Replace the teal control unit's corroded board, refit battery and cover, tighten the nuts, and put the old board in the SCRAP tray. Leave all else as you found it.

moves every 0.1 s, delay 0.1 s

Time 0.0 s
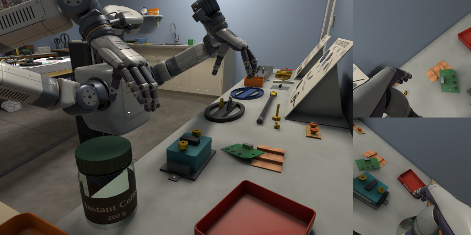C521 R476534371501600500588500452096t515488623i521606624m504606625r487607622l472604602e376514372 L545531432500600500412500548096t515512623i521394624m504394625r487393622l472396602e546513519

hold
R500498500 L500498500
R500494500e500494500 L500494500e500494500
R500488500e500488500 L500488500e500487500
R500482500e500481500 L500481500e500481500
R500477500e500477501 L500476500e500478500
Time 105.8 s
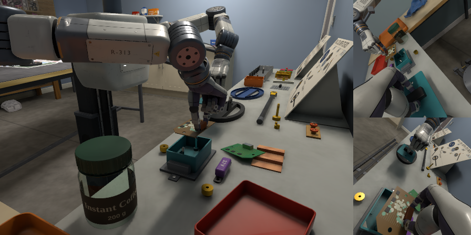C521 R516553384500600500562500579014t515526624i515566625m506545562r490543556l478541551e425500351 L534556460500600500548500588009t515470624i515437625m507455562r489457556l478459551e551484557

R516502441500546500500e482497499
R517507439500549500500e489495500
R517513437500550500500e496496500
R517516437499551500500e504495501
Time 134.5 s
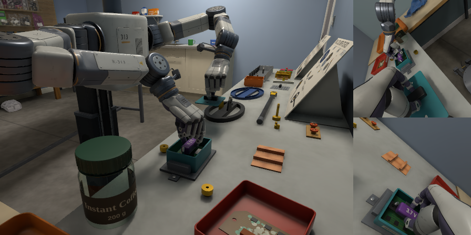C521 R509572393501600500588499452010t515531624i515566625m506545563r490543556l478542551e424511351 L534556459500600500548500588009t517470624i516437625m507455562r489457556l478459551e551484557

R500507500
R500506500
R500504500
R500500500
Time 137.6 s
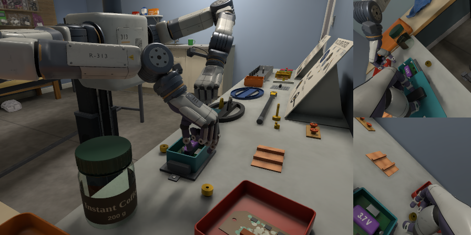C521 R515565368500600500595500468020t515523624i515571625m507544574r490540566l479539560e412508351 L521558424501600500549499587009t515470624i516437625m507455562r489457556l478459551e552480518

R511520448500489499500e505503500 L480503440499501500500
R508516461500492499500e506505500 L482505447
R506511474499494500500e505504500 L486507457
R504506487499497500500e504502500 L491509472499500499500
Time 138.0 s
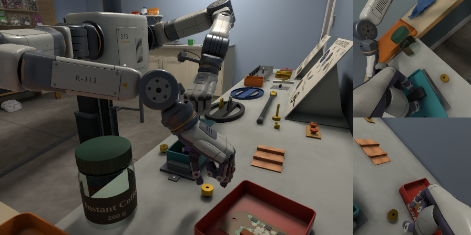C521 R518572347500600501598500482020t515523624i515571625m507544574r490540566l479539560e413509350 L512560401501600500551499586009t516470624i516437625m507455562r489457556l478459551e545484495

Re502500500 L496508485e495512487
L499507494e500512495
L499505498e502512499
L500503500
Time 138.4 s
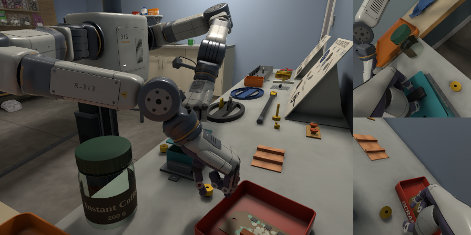C521 R519574344500600501599500485020t515523624i515571625m507544574r490540566l479539560e414509350 L509563393502600499551500586009t516470624i516437625m507455562r489457556l478459551e542489488

hold
hold
hold
L500500500
L500501500
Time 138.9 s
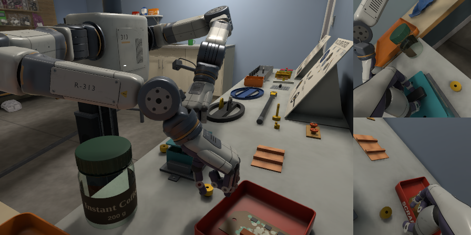C521 R519574344500600500599500485020t515523624i515571625m507544574r490540566l479539560e414509350 L509564393502600499551500586009t516470624i516437625m507455562r489457556l478459551e542491488

R500500499 L500502500500499501500
L500504500
L500505500
L500505500
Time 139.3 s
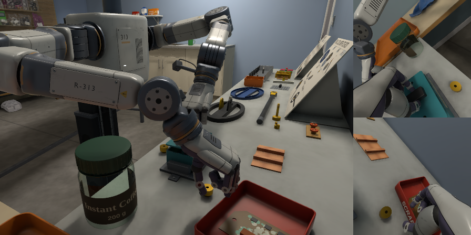C521 R519574344500600500599500485020t515523624i515571625m507544574r490540566l479539560e414509350 L509565393501600499550500587009t516470624i516437625m507455562r489457556l478459551e542491488

L500506500e501505500
L500506500e502508501
L500506500
L500506500
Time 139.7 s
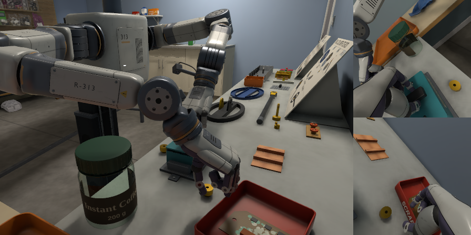C521 R519574344500600500599500485020t515523624i515571625m507544574r490540566l479539560e414509350 L509567393501600499550500587009t516470624i516437625m507455562r489457556l478459551e543493488

L500505500
L500503500
hold
hold
Rt500499500i500501500 Lt500494498i500506498
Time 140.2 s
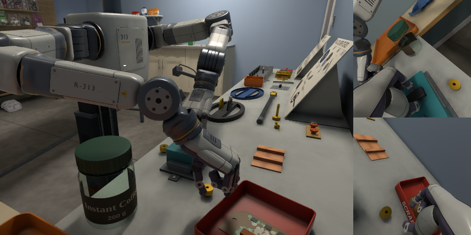C521 R519574344500600500599500485020t515522624i515572625m507544574r490540566l479539560e414509350 L509569393501600499550500587010t516471624i515437625m507455562r489457556l478459551e543495488

L500501500t500499500i500501500
Lt500502500i500498500
Lt500504500i500496500
Lt500507500i500492500m500500502r500501501l500501501
Lm500501506r500501502
Lt500503500r500502506l500501504
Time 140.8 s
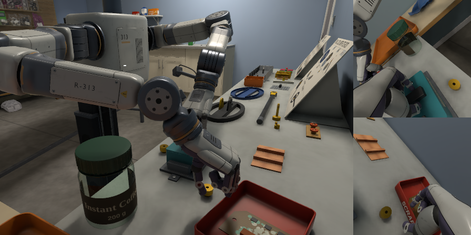C521 R519574344500600500599500485021t514522624i515572625m507544574r490540566l479539560e414509350 L509569393501600499550500587018t516476624i515431625m507455564r490457556l478459551e543495488

L500500500m500500506r500501504l501501504
L500499500m500500506r500501507l501501506
L500497500m500501505
L500493501r500501503l501500504
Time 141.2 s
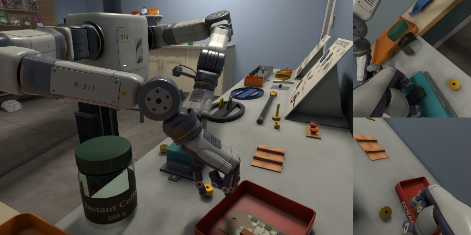C521 R519574344500600500599500485021t514522624i515572625m507544574r490540566l479539560e414509350 L509569393501600499550500587021t515478624i515428625m507456572r490459563l478461557e543495488

L501488502r500500501
R499499502 L503483507r500500501
R499497506 L508481517
R497495513 L514481529
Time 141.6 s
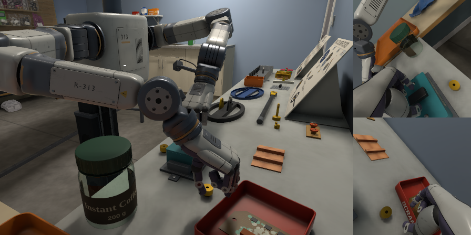C521 R519574344500600500599500485021t514522624i515572625m507544574r490540566l479539560e414509350 L510564394501600499550500587021t515478624i515428625m507457574r490459566l479461560e543492489

R496496523 L519483541500499500500
R494499529 L523484550
R495503526 L525486555
R496505519 L527486558501500501500
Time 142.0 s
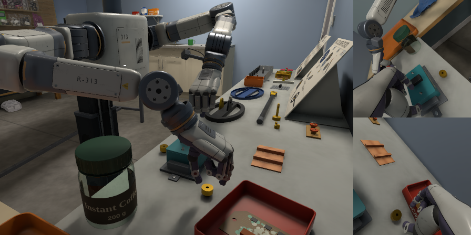C521 R518572353500600500599500485021t514522624i515572625m507544574r490540566l479539560e412509351 L518557410502600498549501587021t515478624i515428625m507457574r490459566l479461560e549486504

R498504509 L527486557
L527486558
L527487558
L527487558501499500500
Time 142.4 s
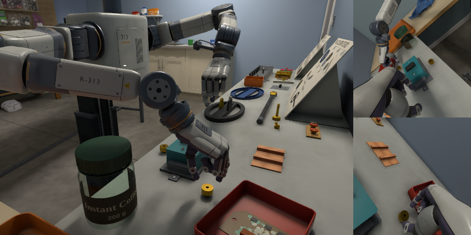C521 R517574356500600500599500485021t514522624i515572625m507544574r490540566l479539560e412509351 L529552433501600499549501587021t515478624i515428625m507457574r490459566l479461560e554484528

L527487558
L526487555
L523488549501500501500
L518490539
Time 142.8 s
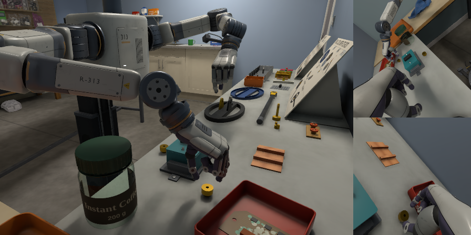C521 R517574356500600500599500485021t514522624i515572625m507544574r490540566l479539560e412509351 L540547454501600499548501588021t515478624i515428625m507457574r490459566l479461560e553486553

L513493527
L508496516
hold
L501500502
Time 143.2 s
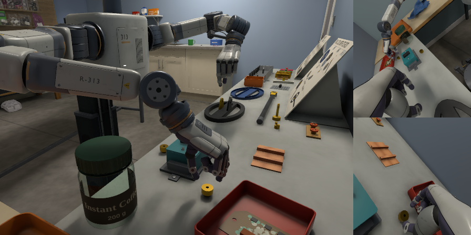C521 R517574356500600500599500485021t514522624i515572625m507544574r490540566l479539560e412509351 L545544464500600499548500588021t515478624i515428625m507457574r490459566l479461560e550488564

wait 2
R500502500t501497500i500503500
R500505500
R500510500499500500500t500497500
R500514501
